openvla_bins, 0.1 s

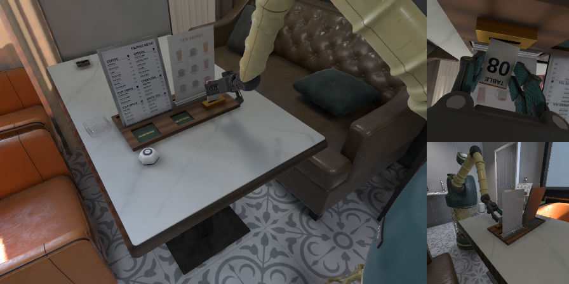R 9 -224 1176, -48 -2 88, -85 26 -46, 55. Base. Camera 718, -2 -74 -67

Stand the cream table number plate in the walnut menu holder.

128 128 129 132 126 130 92 128 128 128
